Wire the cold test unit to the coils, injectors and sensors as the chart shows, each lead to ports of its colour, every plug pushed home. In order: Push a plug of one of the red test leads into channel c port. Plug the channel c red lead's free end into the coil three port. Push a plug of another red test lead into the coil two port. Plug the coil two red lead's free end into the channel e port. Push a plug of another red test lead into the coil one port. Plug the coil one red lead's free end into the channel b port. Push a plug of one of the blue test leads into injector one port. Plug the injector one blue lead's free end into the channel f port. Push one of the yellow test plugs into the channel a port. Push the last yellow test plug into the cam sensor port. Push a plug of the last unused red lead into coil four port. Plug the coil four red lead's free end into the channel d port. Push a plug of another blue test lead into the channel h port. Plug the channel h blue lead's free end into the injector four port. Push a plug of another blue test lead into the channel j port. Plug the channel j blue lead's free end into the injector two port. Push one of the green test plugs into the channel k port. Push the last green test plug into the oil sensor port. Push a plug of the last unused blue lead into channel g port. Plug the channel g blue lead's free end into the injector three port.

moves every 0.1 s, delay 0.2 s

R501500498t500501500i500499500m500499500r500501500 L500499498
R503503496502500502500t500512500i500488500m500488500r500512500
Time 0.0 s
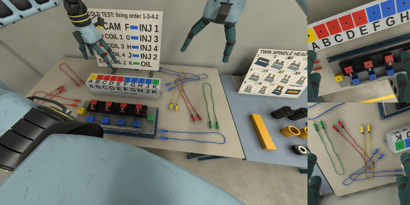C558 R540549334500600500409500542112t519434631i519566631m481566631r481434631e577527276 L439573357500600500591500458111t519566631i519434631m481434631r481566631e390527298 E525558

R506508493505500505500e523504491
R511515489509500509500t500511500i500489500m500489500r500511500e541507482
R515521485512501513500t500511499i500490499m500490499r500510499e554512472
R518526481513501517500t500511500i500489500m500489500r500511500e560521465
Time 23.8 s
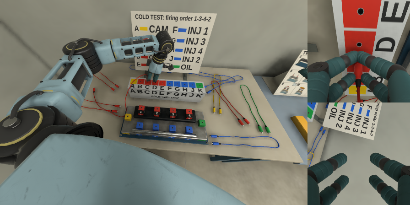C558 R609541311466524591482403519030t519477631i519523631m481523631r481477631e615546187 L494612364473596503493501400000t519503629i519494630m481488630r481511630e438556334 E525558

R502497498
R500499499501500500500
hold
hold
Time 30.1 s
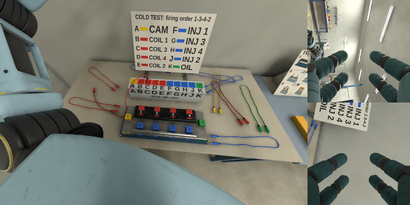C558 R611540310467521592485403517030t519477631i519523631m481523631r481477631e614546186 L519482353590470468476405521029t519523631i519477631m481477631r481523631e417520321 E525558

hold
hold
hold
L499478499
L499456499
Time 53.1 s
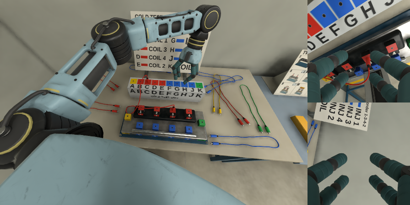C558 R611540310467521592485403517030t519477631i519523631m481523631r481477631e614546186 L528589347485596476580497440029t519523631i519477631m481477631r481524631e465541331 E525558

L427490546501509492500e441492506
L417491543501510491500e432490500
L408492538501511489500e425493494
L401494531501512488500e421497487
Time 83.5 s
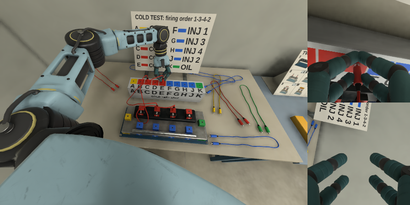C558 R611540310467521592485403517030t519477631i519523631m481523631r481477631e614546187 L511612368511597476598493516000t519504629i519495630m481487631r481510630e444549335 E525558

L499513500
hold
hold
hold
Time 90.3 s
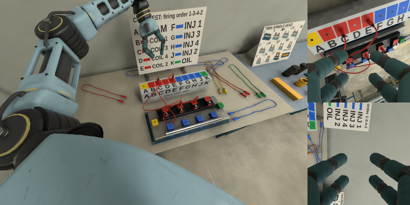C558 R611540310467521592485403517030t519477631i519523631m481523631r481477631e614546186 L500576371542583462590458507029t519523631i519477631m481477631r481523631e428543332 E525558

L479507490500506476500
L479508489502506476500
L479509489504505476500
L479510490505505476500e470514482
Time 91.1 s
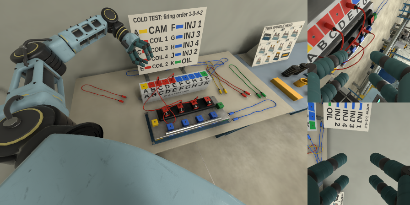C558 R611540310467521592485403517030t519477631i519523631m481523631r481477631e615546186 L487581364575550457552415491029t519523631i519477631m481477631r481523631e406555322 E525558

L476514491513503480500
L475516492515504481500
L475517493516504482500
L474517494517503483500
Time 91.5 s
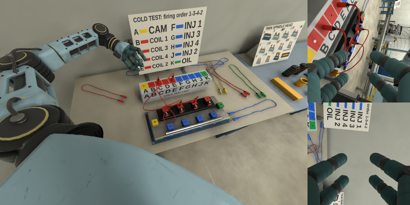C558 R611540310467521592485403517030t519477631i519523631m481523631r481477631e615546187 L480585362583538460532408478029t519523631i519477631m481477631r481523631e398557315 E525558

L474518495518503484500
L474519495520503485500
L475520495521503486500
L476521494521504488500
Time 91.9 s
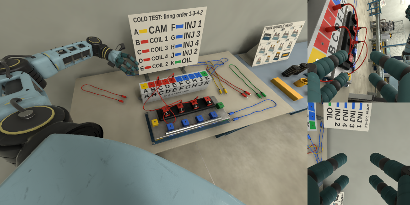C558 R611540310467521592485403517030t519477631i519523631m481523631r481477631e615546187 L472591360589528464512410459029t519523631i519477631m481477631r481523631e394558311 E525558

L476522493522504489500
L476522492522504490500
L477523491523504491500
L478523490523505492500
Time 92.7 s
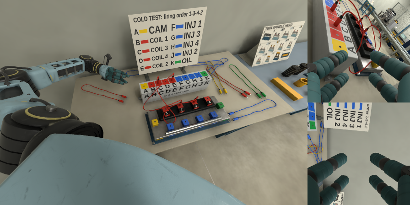C558 R611540311467521592485403517030t519477631i519523631m481523631r481477631e615546187 L455607355592524468486445418029t519523631i519477631m481477631r481523631e390562305 E525558

L481525487524508496500
L482525486523508497500
L482526486523508497500
L484526487522508498500
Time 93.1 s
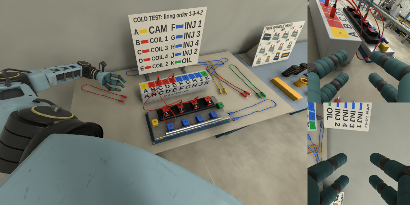C558 R611540311467521592485403517030t519477631i519523631m481523631r481477631e615546187 L450615352591527468477467408029t519523631i519477631m481477631r481523631e390562304 E525558

L485526487521509498500
L488524489517507499500
L491521491513506500500
L495513494
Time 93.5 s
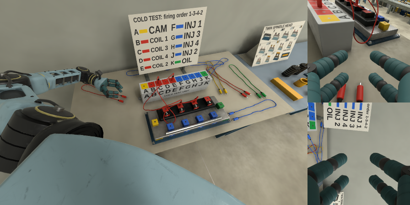C558 R611540311467521592485403517030t519477631i519523631m481523631r481477631e615546187 L444624348589533467468492406029t519523631i519477631m481477631r481523631e389563303 E525558

L498506497
hold
hold
L500500499
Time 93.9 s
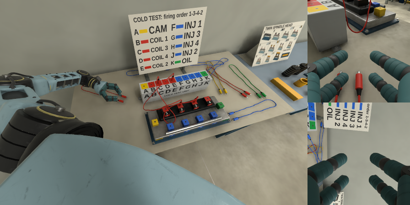C558 R611540311467521592485403517030t519477631i519523631m481523631r481477631e615546187 L442629346587535466464500407029t519523631i519477631m481477631r481523631e389564303 E525558

hold
hold
hold
L501500499
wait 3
L501506498503500505500t500496500i500505500m500505500r500495500
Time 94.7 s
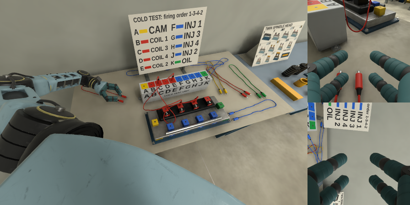C558 R611540311467521592485403517030t519477631i519523631m481523631r481477631e615546187 L443629346587536466464500407029t519523631i519477631m481477631r481523631e390564303 E525558

L501513498504500509500
L501519497504500508500t500498500i500502500m500502500r500498500
L501520498t500493498i500512496m500512497r500489497
L501516498t500499500i500502499m500501500r500499500
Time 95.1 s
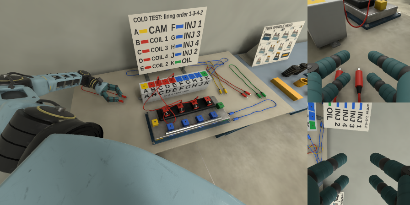C558 R611540311467521592485403517030t519477631i519523631m481523631r481477631e615546187 L443633346584543467464500407022t519519631i519481631m481481631r481519631e389564303 E525558

L500511499t500492497i500514495m500513495r500487495
Lt500502501i500496501m500496501r500503501
L500502499i500495502
Lm500494502r500506502
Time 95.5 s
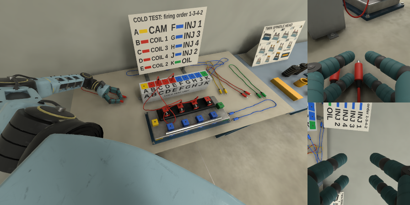C558 R611540311467521592485403517030t519477631i519523631m481523631r481477631e615546187 L443637346584544468464501407008t519514629i519490628m481487629r481513629e390566303 E525558

Lm500496502r500505502
Lr500506502
Lm500496501
Lt500496500i500505500m500504500r500498501
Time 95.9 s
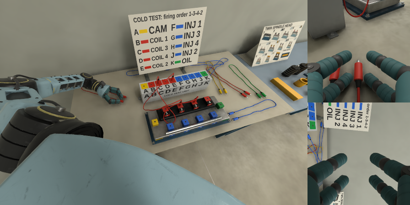C558 R611540311467521592485403517030t519477631i519523631m481523631r481477631e615546187 L443637346584544468464501407019t519518631i519482631m481483631r481517630e390566303 E525558

Lr500497501
Lt500496500i500505500m500505500r500496500
Lt500496500i500505500m500505500r500495500
Lt500496500i500505500m500505500r500495500
Lt500496500i500505500m500501500r500497500
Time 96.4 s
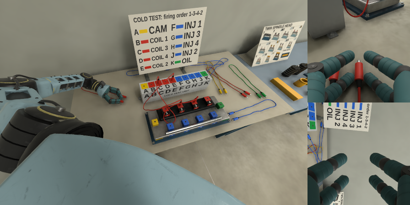C558 R611540311467521592485403517030t519477631i519523631m481523631r481477631e615546187 L443637346584544468464500407009t519513631i519488631m481487631r481515631e390566304 E525558

Lt500496501i500505500r500500499
Lt500496500i500505500m500500499
Lt500495500
Lt500498499i500503499m500504499r500495499
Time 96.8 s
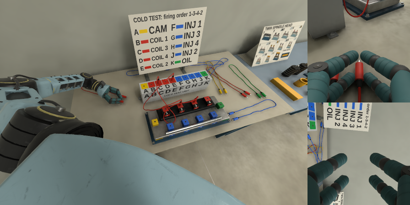C558 R611540311467521592485403517030t519477631i519523631m481523631r481477631e615546187 L443637346584544468464500407000t519508631i519493631m481487631r481515631e390566304 E525558

L500499499t500495497i500508495m500510496r500489496
L500495499t500492495i500515492m500516494r500483494
L500488499t500490495i500516491m500518492r500481492
L500479499t500490495
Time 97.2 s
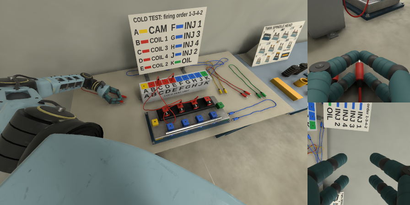C558 R611540311467521592485403517030t519477631i519523631m481523631r481477631e615546187 L443637346584544468464500407000t519507630i519495630m481489631r481514631e390566303 E525558

L499479499r500482492
L499485499
L500493499
hold
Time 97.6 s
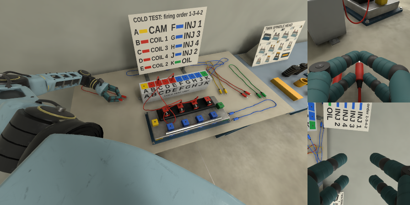C558 R611540311467521592485403517030t519477631i519523631m481523631r481477631e615546187 L443631346584544468464501407000t519506630i519495630m481489631r481513631e388561302 E525558

hold
hold
L503493495500499503500
L508487491499499506500
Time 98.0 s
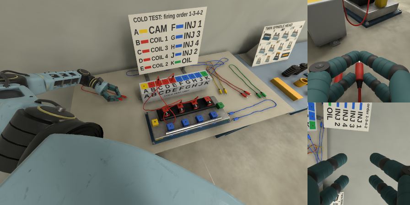C558 R611540311467521592485403517030t519477631i519523631m481523631r481477631e615546187 L443630346584544468464501407000t519506630i519495630m481489631r481513631e388561302 E525558

L516481484498499510500
L523479478497499514500
L529480473497498519500
L533481471497498521500
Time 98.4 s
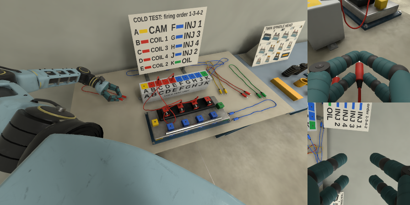C558 R611540311467521592485403517030t519477631i519523631m481523631r481477631e615546187 L448626342579552468466495406000t519506630i519495630m481489631r481513631e386552300 E525558

L535482471498497523500
L537483472498497523500e502477498
L538484474498496523500
L538485475498496523500
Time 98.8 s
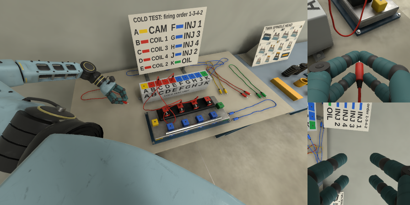C558 R611540311467521592485403517030t519477631i519523631m481523631r481477631e615546187 L459620332564570469471484406000t519506630i519495630m481489631r481513631e385541297 E525558

L539485477499495523500
L539485479500495523500
L538486483501493522500
L537486487502491522500
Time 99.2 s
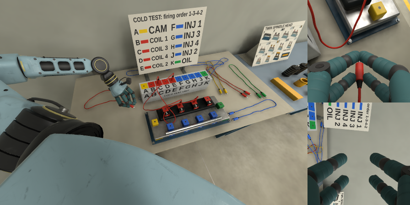C558 R611540311467521592485403517030t519477631i519523631m481523631r481477631e615546187 L472616324544584469480475405000t519506630i519495630m481489631r481513631e386547301 E525558

L538486490503491523500
L541486491503492523500
L543486491504493524500e578539549
L543486492504493524500e577513549
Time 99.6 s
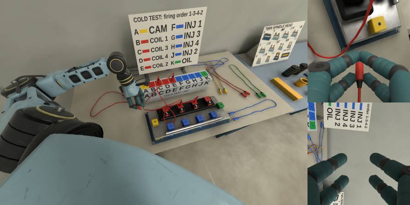C558 R611539311467521592485403517030t519477631i519523631m481523631r481477631e615546187 L484612320523594474496474403000t519506630i519495630m481489631r481513631e401577311 E525558

L542486493505493523500e576493545
L541486495506493523500e575480540
L540486497507493522500e573472533
L540487499507493522500e572465526
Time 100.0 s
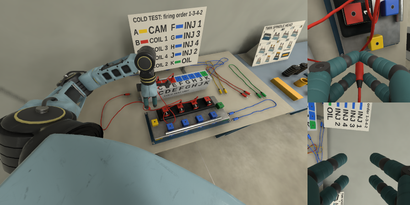C558 R611540310467521592485403517030t519477631i519523631m481523631r481477631e614546187 L499607318495598481512481403000t519506630i519495630m481489631r481513631e426579326 E525558

L539488502508493520500e568460518
L537490503508493519500e563457511
L531492503507494515500e551461505
L524495503506496511500e541470500
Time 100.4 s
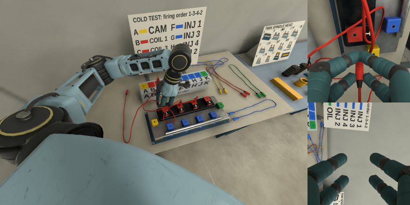C558 R611540310467521592485403517030t519477631i519523631m481523631r481477631e614546186 L511604318475596487522492403000t519506630i519495630m481489631r481513631e450567333 E525558

L514497502504498506500e526483498
Le511491499
hold
hold
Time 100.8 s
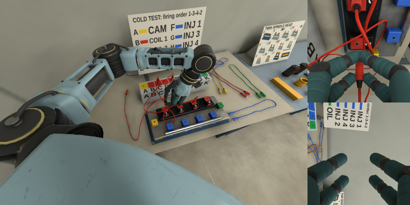C558 R611540310467521592485403517030t519477631i519523631m481523631r481477631e614546187 L517602320465593491526500403000t519506630i519495630m481489631r481513631e460559333 E525558

hold
hold
hold
L498507500500499500500e500499500
L498515501e498495501
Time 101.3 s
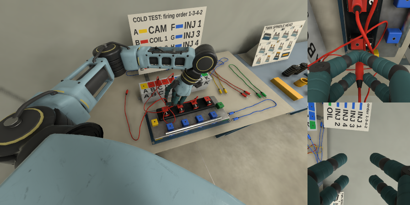C558 R611540310467521592485403517030t519477631i519523631m481523631r481477631e614546187 L517602320466593491526500403000t519506630i519495630m481489631r481513631e460558333 E525558

L497521502e498494501
L498523503500499500500e498493501
L498519502e501494500
Re501500501 L498515501e499494501
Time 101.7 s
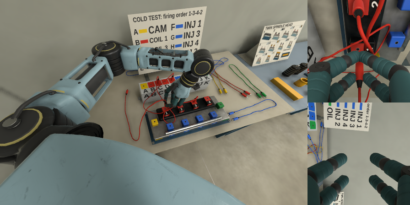C558 R611540310467521592485403517030t519477631i519523631m481523631r481477631e614546187 L517608320465593491527500404000t519506630i519495630m481489631r481513631e460557333 E525558

L498511500e502496500
L499508500e502496500
L499504500e502496500
hold
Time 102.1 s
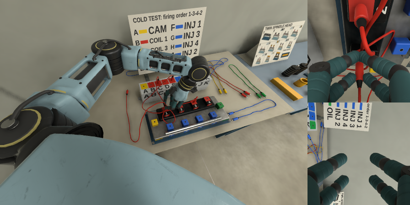C558 R611540310467521592485403517030t519477631i519523631m481523631r481477631e614546186 L517613321465593491527501404000t519506630i519495630m481489631r481513631e460555333 E525558

L498501499
hold
hold
hold
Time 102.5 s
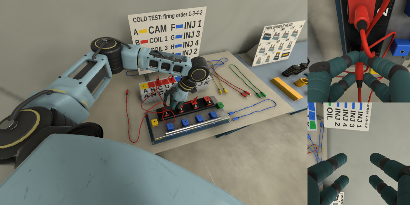C558 R611540310467521592485403517030t519477631i519523631m481523631r481477631e614546187 L517613321465593491527500404000t519506630i519495630m481489631r481513631e460554333 E525558

hold
hold
L498500500
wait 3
L500499500501499495500
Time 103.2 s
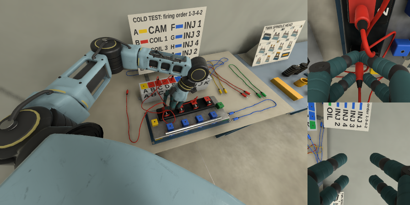C558 R611540310467521592485403517030t519477631i519523631m481523631r481477631e614546187 L517613321465593491527500404000t519506630i519495630m481489631r481513631e460554334 E525558

L501499500502499491500
L501499500502499492500
hold
L500500500501500498500
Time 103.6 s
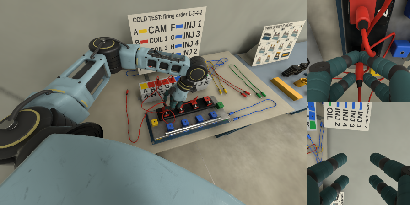C558 R611540310467521592485403517030t519477631i519523631m481523631r481477631e614546187 L517613321471595492528500404000t519506630i519495630m481489631r481513631e457554334 E525558

hold
hold
hold
hold
